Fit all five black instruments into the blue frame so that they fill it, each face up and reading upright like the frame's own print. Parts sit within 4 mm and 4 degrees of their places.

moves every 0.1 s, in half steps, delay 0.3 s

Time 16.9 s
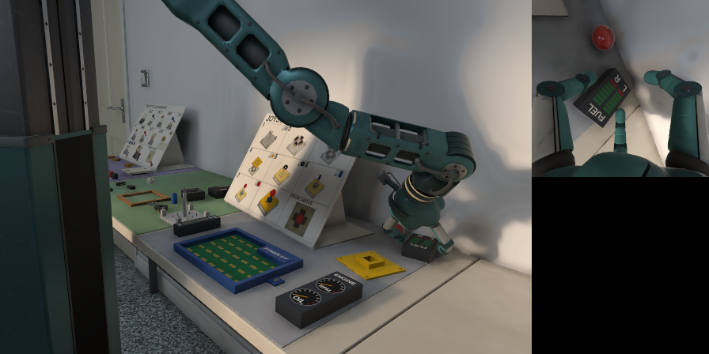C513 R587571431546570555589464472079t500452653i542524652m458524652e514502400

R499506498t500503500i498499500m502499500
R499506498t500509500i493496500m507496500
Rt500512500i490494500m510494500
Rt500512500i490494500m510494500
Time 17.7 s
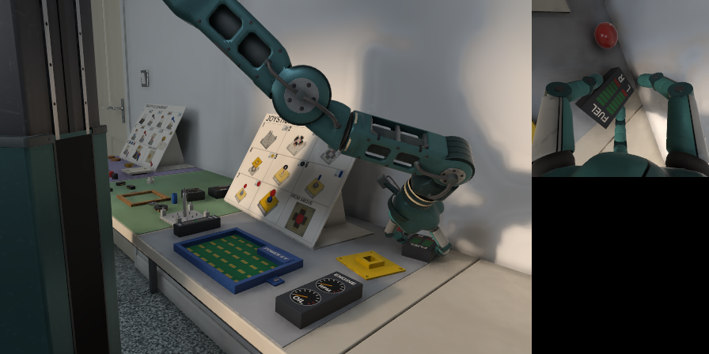C513 R586573431546570555589464472060t500462653i532518652m465520653e515502400

R500498500i495497498m511494497
R500490500t500511497i495497498m513493496
R500482500
R500468500
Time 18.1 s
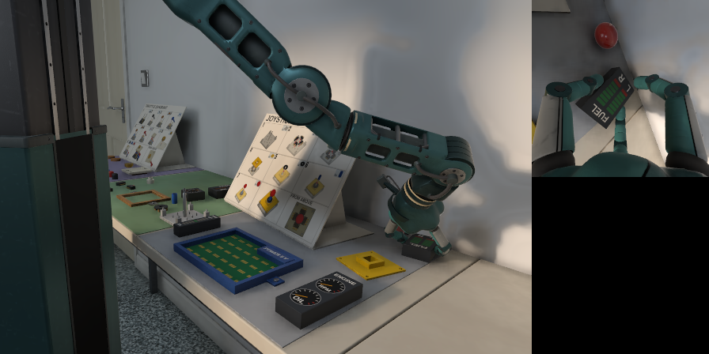C513 R586573431546570555589464472055t500463653i526515651m465520653e515502400

R500454500
R500448500
R498456501
R500474500
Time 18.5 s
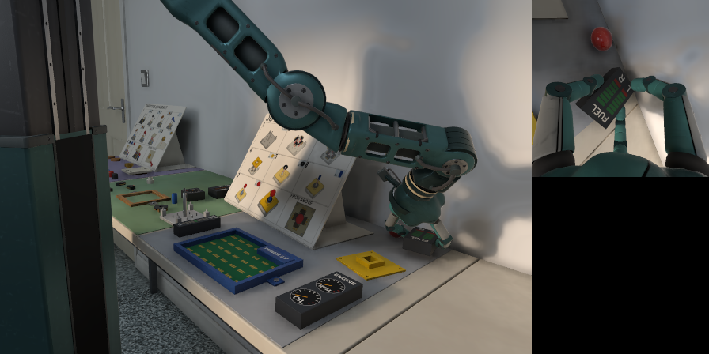C513 R586568431546570555589464472052t500463653i523513650m466520653e513504400

R500490500
hold
hold
R498498494498496494500
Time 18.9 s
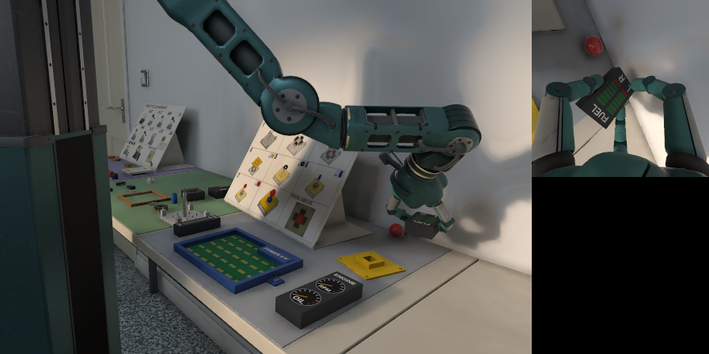C513 R586560431546570555589464472052t500463653i523513650m466520653e510506400

R497494490496492485500
R494488482493488478500
R491482474491486472500
R486476465489482466500
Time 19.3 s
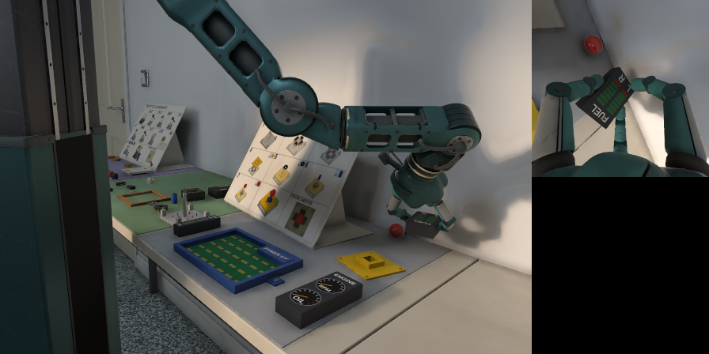C513 R586560430547569555588461474052t500463653i523513650m466520653e510506400

R485472461485480461500
R485470454482480461500
R486468448480478465500
R485468441479476466500
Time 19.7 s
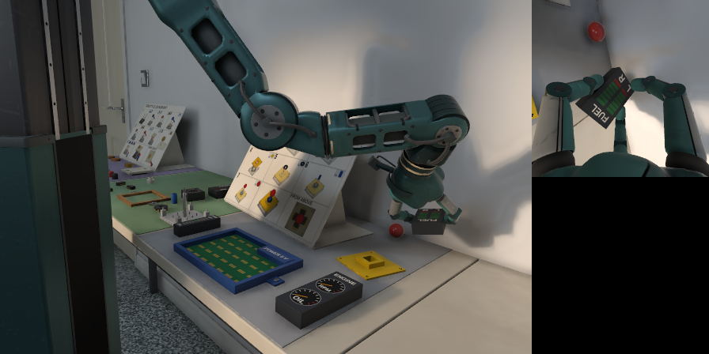C513 R584555424555562556580441487052t500463653i523513650m466520653e503512399

R485470438476476468500
R487472437474476472500
R487474434472474473500
R487478434470472477500
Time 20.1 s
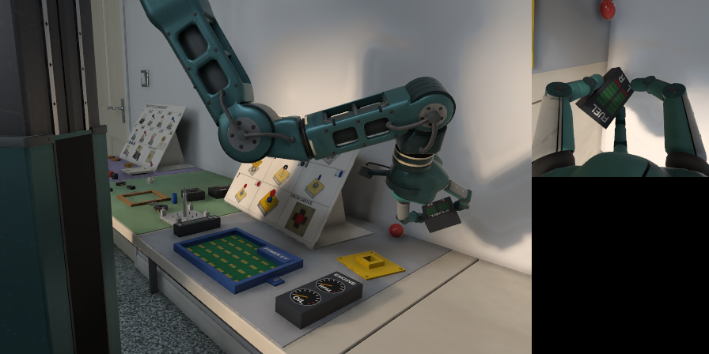C513 R581549412561555557561422510052t500463653i523513650m466520653e495517396

R489480436468472481500
R488482439466472486500
R488484441464470490500
R487488444465470494500
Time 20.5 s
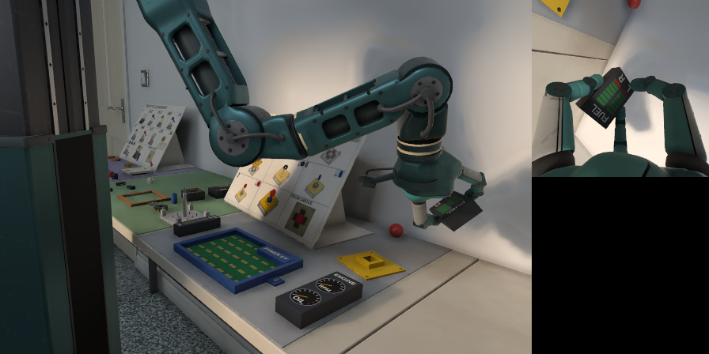C513 R578543398559556557542417537052t500463653i523513650m466520653e492518392

R487490444466468498500
R486492445467468503500
R483494448468468507500t500510498m513494497
R480496450469468511500m513494497
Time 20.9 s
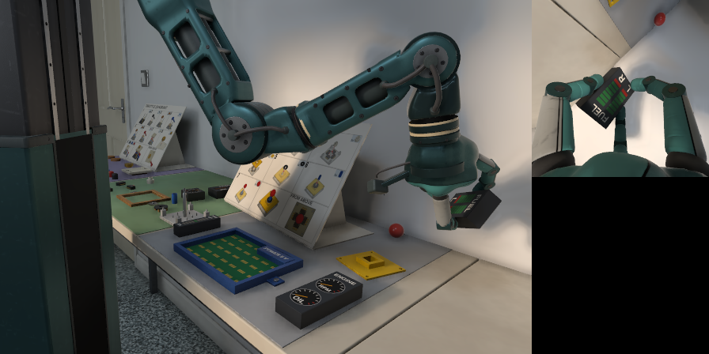C513 R575541386551567554526428564052t500463653i523513650m466520653e494516389

R477498450469468516500m513494497
R475500451472466519500m513494496
R472500451473466521500m513494496
R468502451478468524500m513494496
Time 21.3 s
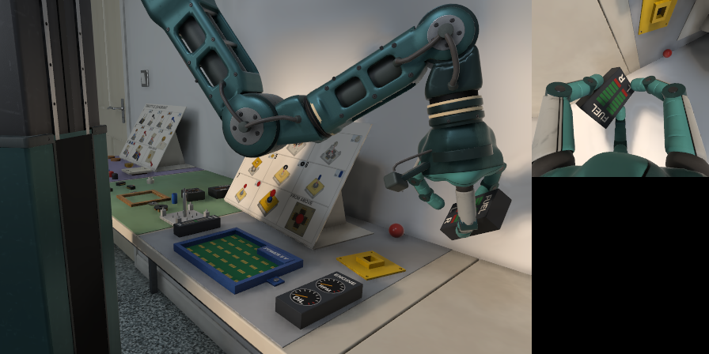C513 R571540374534581547512447584052t500463653i523513650m466520653e498513386

R466502453481470527500m513494497
R466502453483470531500m513494497
R466502453483470533500m513494497
R469502453487472535500m513494497
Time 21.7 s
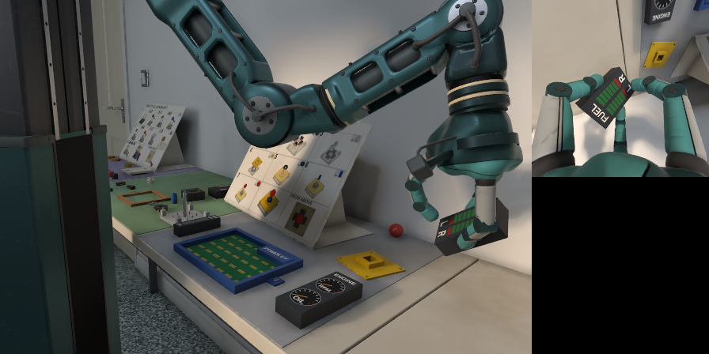C513 R564541364509592537498463593052t500463653i523513650m466520652e503509383

R470504455490474536500m513494497
R472504453491474537500m513494497
R473504455492476539500m513494496
R474502457495476539500m513494496
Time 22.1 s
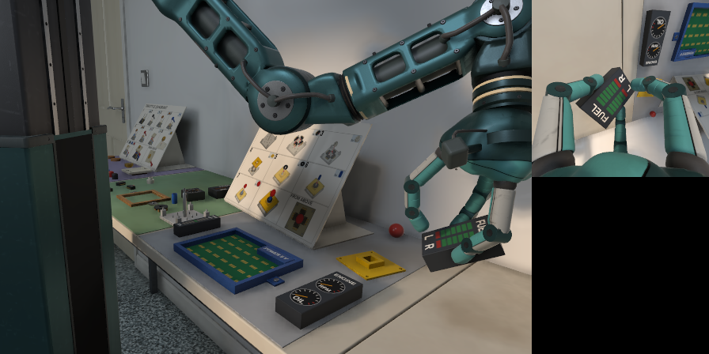C513 R556542353478594526486470594052t500463653i523513650m466520652e508504381

R474502459498478540500m513494496
R475500464497480535500m513494497
R478500471497484530500m513494497
R483500481500488523500m513494497
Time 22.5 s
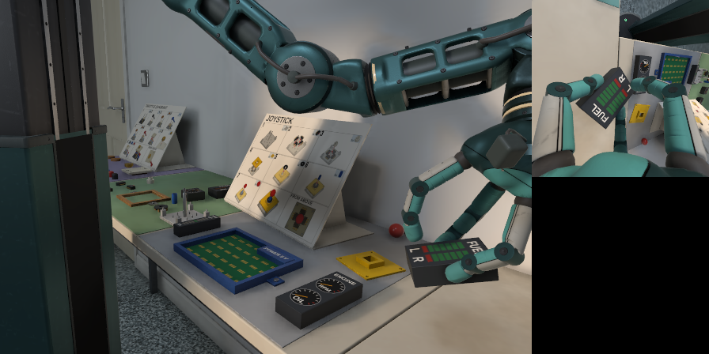C513 R549542343448584516478469592052t500463653i523513650m466520652e514496378

R489498489501492514500m513494497
R494500495m513494497
R497500500498498501500m513494497
Rm514495497
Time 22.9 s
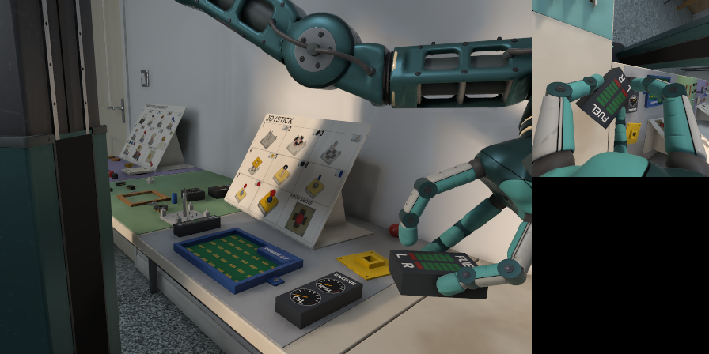C513 R544542338431572509475464590052t500463653i523513650m466520652e519488376

Rm514495497
R500500500m514495497 B499500501
Rm514495497 B494500508
Rm514495497 B484500521
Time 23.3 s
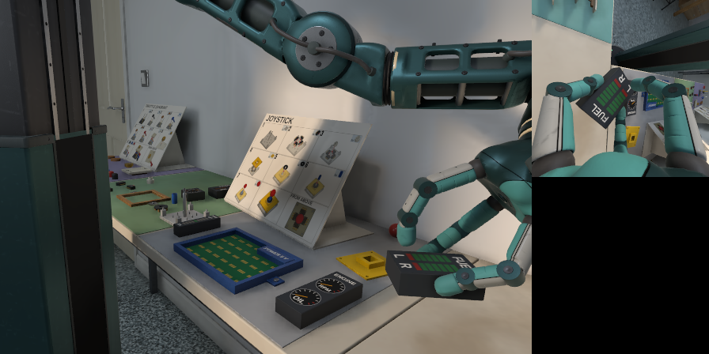C513 R544542337430571508474464590052t500463653i523513650m465520652e520488376

Rm514495497 B472499537
R494496505m514495497 B462498552
Rm514495497 B454497563
R495496504m514495497 B448497569
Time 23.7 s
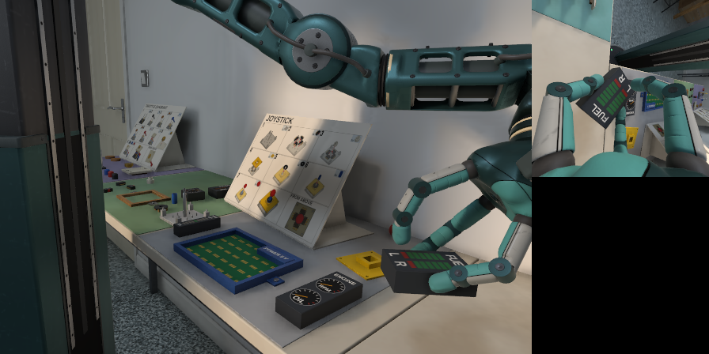C513 R543542341429570506471464589052t500463653i523513650m465520652e517488378

Rm514495497 B444496572
Rm514495497 B444496573
Rm514495497 B446496571
Rm514495497 B451497563
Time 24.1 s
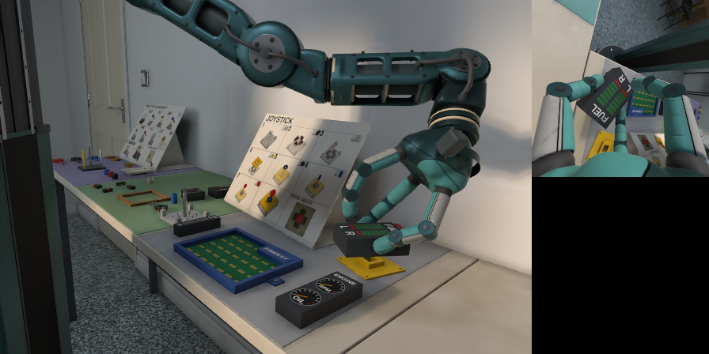C513 R532542363430571492455464582052t500463653i523513650m465520652e503488393

Rm514495497 B458497554
Rm514495496 B468498542
R506502498501500502500m514495496 B478499528
Rm514495497 B490499512
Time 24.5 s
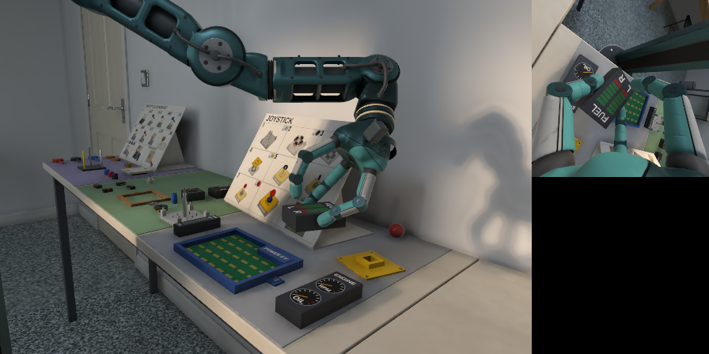C513 R516541383433571478439464571052t500463653i523513650m465520652e481488407

R506502498m514495497 B498499510
Rm514495497 B501499522
R502502503m514495497 B501499542
Rm514495497 B500499557
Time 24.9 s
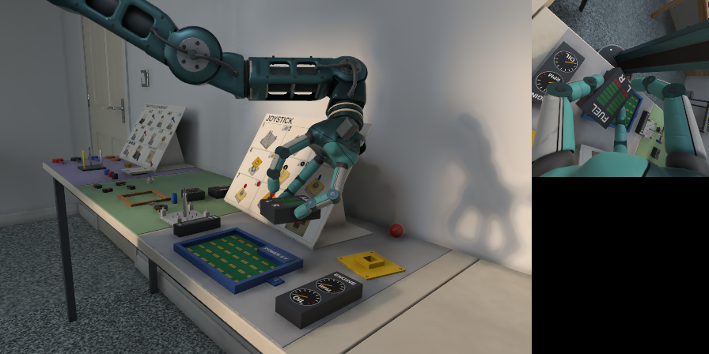C513 R510541389434571473434464566052t500463653i523513650m465520652e471487411

R496496505m514495497 B500499564
Rm514496497 B500499562
Rm514496497 B500499554
Rm514496497 B500499540
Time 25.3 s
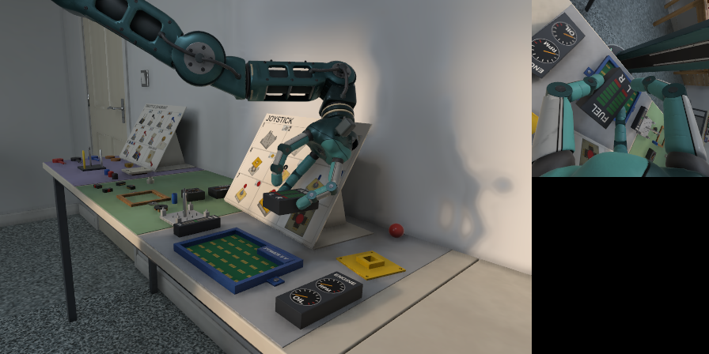C513 R510542406438570466427463557052t500463653i523513650m465520652e469487421

Rm514496497 B500499521
R500500497m514496497
R499500496m514496497
Rm514496497
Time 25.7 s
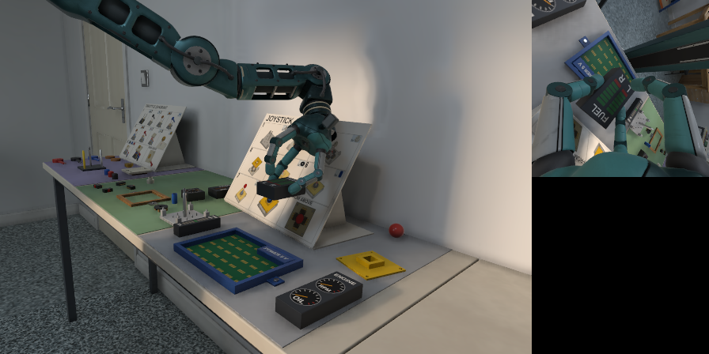C513 R508542425444570457419464546052t500463653i523513650m465520652e464487435

Rm515496497
Rm515496497
Rm515496497
Rm515496496
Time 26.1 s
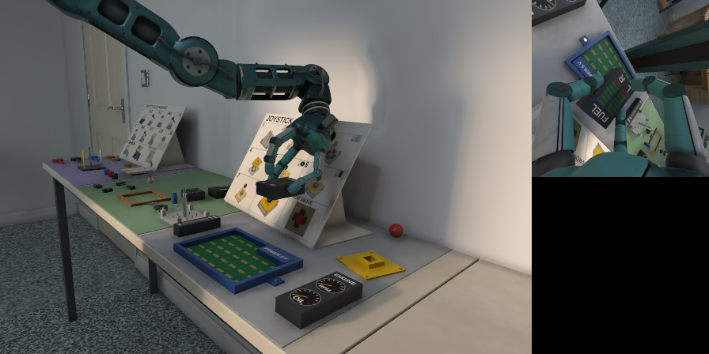C513 R507542425444571457419464546052t500463653i523513650m465520652e464487435

Rm515496496
Rm515496496
Rm515496497
R497502500m514496497 B500500500
R490510500m514496497
R480522497m515496497
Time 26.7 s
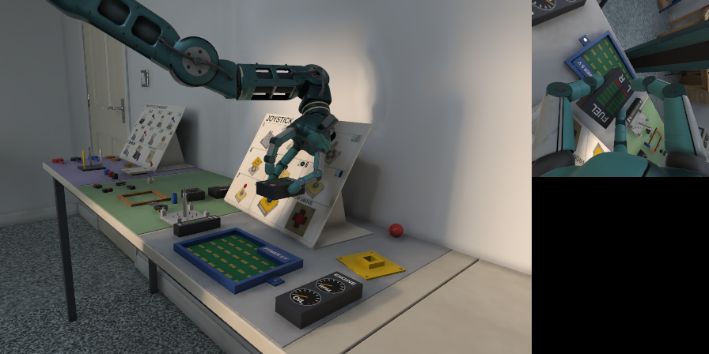C513 R507542425444571457419464546052t500463653i523513650m466520652e464487435

R469536496m515496497
R458546494m515496497
R448552494m515496496
R444554493m515497496
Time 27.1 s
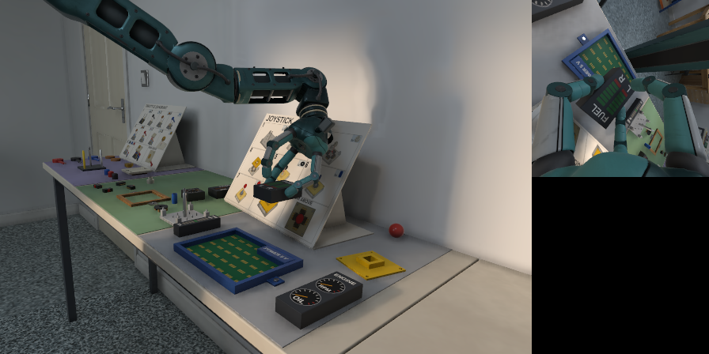C513 R506544424444571457419464546052t500463653i523513650m465520652e462491435

R447550490m515497496
R457540493m515497497
R469528496m515497497
R480518497m515497497
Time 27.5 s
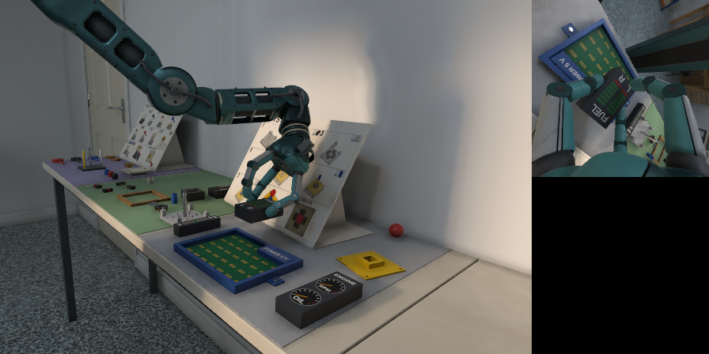C513 R495555423444571457419464546052t500463653i523513650m466520652e452503432

R489508499m515497497
R497502500m515497497
Rm515497497
Rm515497497
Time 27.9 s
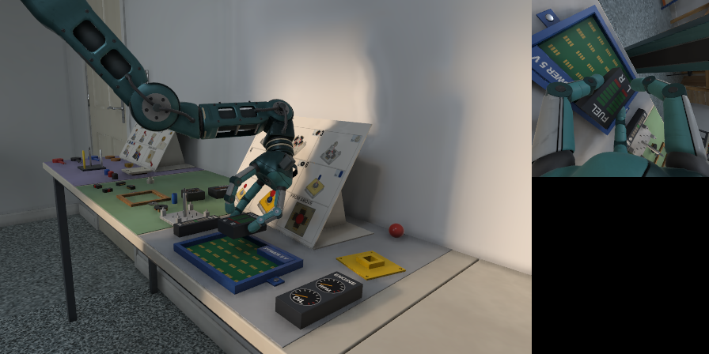C513 R488562422444571457419464546052t500463653i523513650m465520652e445509430

Rm515497496
Rm515497496
Rm515497497
Rm515497497
R500504500m515497497
R503518500499498498500m515497497
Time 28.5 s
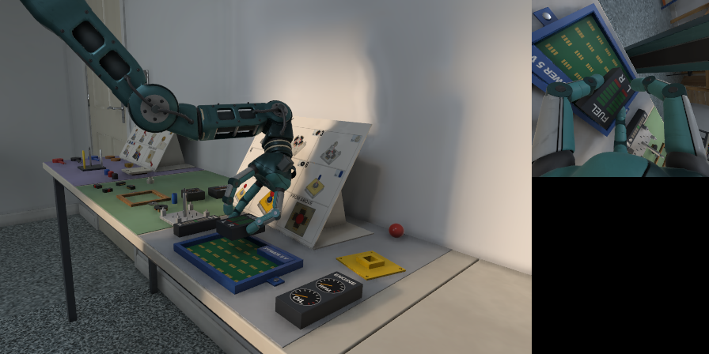C513 R488562422444571457419464546052t500463653i523513650m465520652e445509430

R504530499499496498500m515497497
R504530499m515497497
R503524500m515497497
R500518500m515497497
R500516500t499509498m515497497
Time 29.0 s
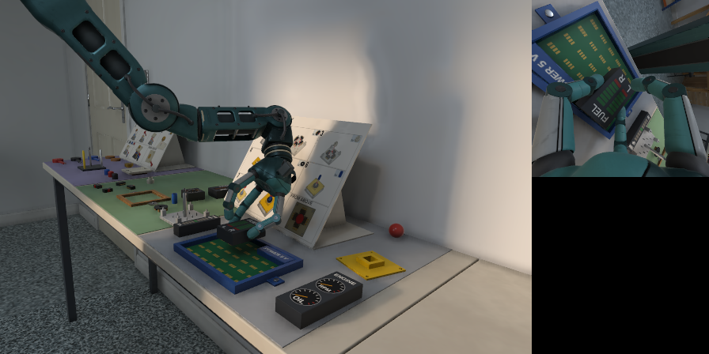C513 R488565422445571456418464545052t500463653i523513650m465520652e445509431

R500512500m515497497
R503510500m515497497
R503506500m515497497
Rm515497497
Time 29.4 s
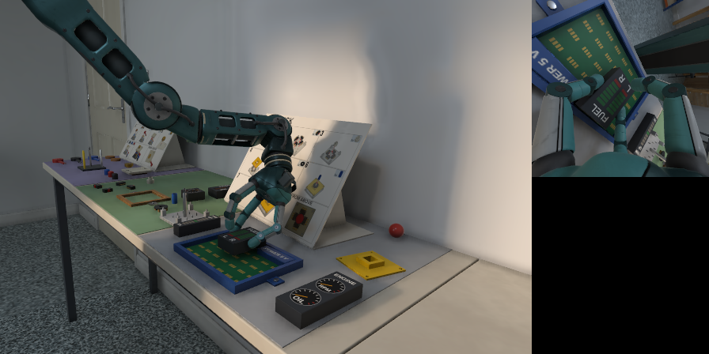C513 R488570422445571455418464545052t500463653i523513650m465520652e446508431

R500500500m515497497
Rm515497497
Rm515498497
R500500500m515498497
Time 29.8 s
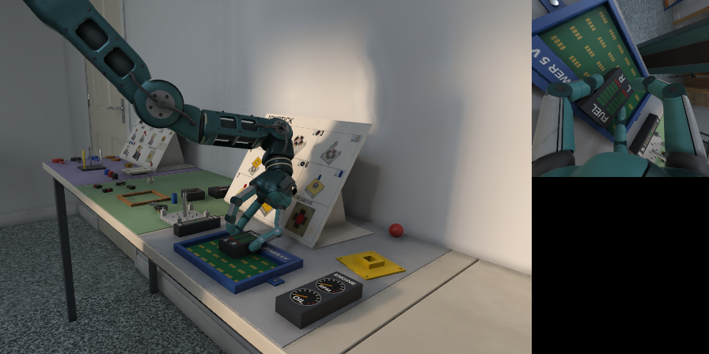C513 R489571422445571455418464545052t500463653i523513650m465520652e447507431

Rm515498497
Rm515498497
Rt500506498m511498498
R500498500t500502500m503499500
Rt500499500i501500500m499500500
R500498500t500499500i502501500m499501500
Rt500498500m499501500
Rt500498500i503502501m498501500
Rt500495499i508505501m495503499
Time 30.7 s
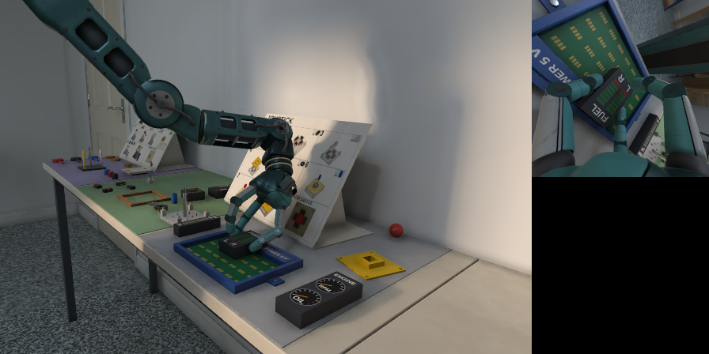C513 R489571422445571455418464545055t500461653i523513650m464521653e447507431

R499498498t500493500i513508502m493504500
Rt500494500i513507502m495503500
R499498498t500497500m499501500
R497496500i505503501m502499500
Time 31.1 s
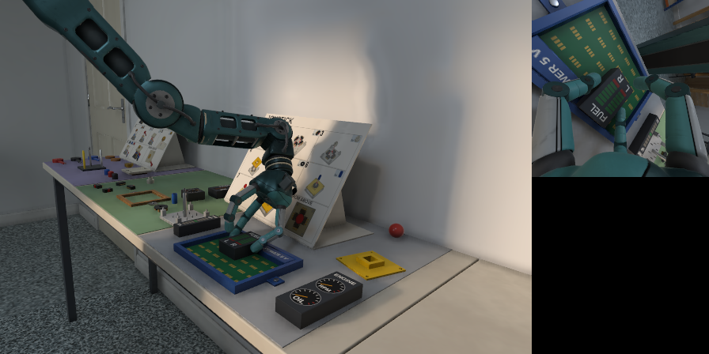C513 R489571422445571455418464545064t500457653i529517650m461523652e447507431

R496496498
hold
hold
hold
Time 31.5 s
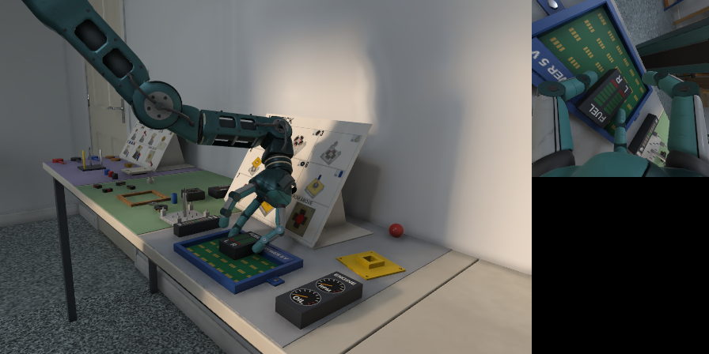C513 R489570422445571456418464545077t500453653i540523652m458524653e446508431

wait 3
R500480500
R500462500
R500452503504508495500
R496454505507516487500t500499500i502501500m499501500
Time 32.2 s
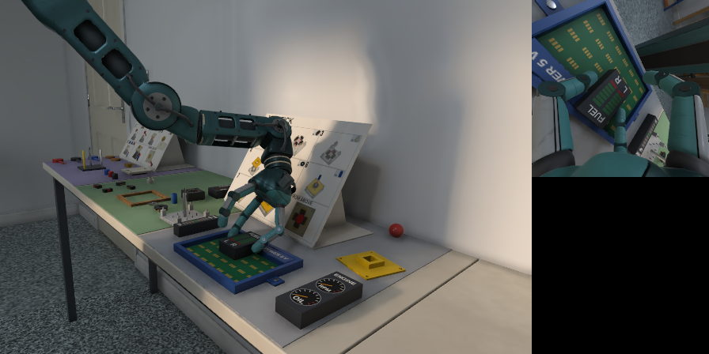C513 R488570421445571455418464545077t500453653i540523653m459524653e446508431

R496472508515526476500
R497490512519536468500
R495500514522542466500
R497502515522544466500
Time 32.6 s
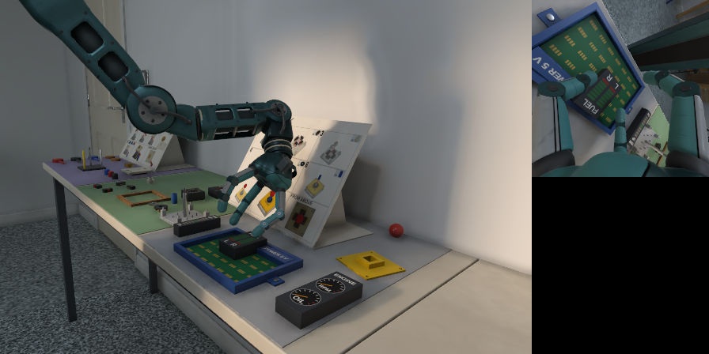C513 R488562422446575461419467548078t500453653i541523653m459524653e443511429

R497500515522544466500
R498498514522544466500
R498498514523544467500
R497496512524546469500
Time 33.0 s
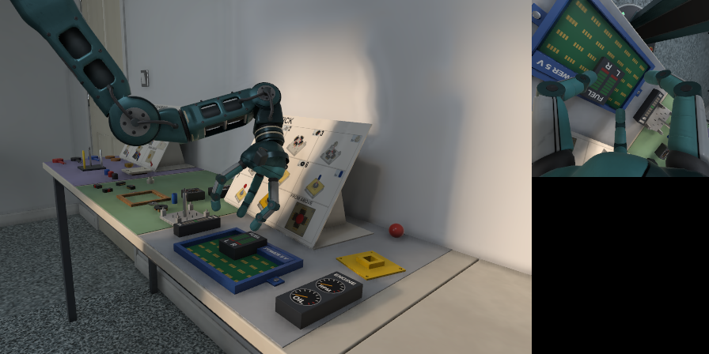C513 R488561426460591487429478566080t500452653i542524653m458524653e437516424

R497494510523546470500
R496494508524546472500
R496494508524548472500
R495492506523550475500
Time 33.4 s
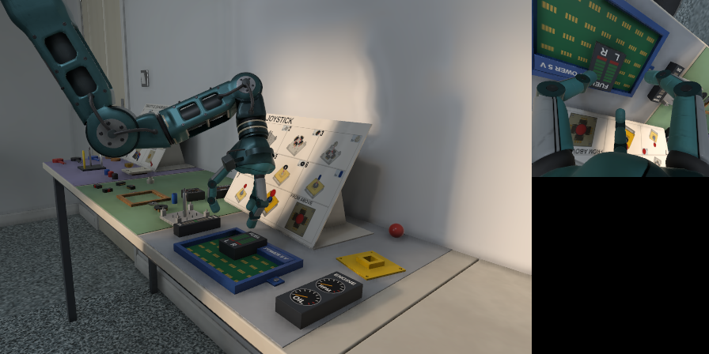C513 R488560429483598512449481584080t500452653i542524653m458524653e428521420

R495490504525550476500
R494492502526550478500
R494492502527550482500
R494490502528550484500
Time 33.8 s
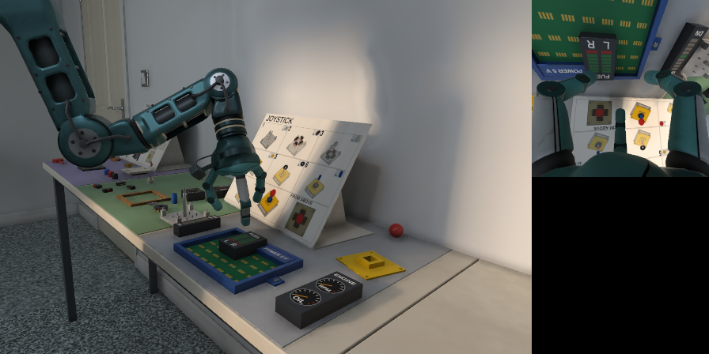C513 R488559432512595530476474593080t500452653i542524653m458524653e418525416

R494490502529552485500
R491490502531552489500
R492490503534550492500
R492490503534548494500
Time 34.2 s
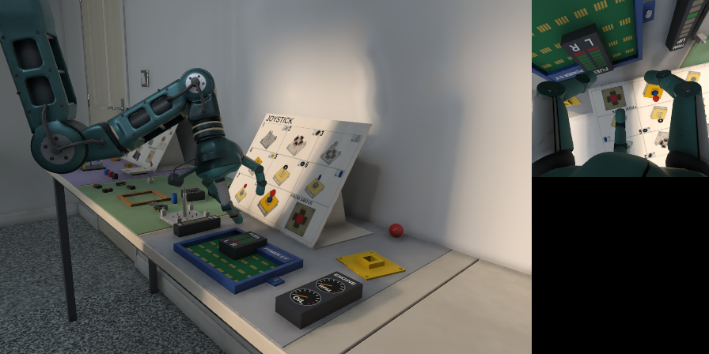C513 R488556432538584538505457590080t500452653i542524653m458524653e408527413

R494490505536548498500
R492492506537548499500
R490492507537548502500
R490492507538548506500
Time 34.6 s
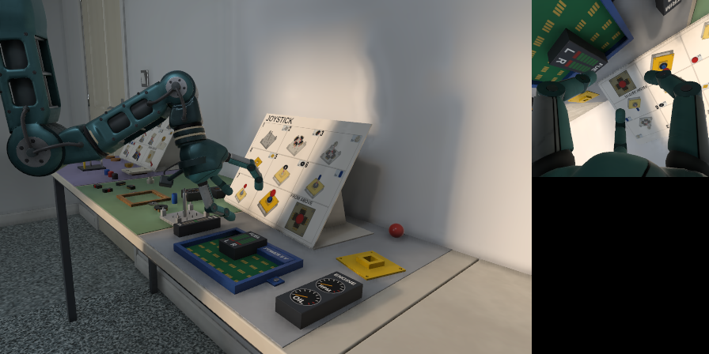C513 R487554433558572539532437570080t500452653i542524653m458524653e400528411

R489492509539546511500
R487494510539546511500
R484494512538544514500
R482494516539542518500
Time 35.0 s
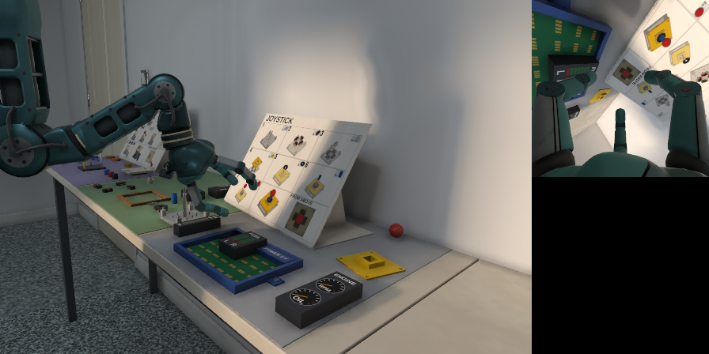C513 R485552434570563534552422536080t500452653i542524653m458524653e394528410

R481492517540542520500
R479492519539542521500
R479490519538540524500
R479486519538538526500
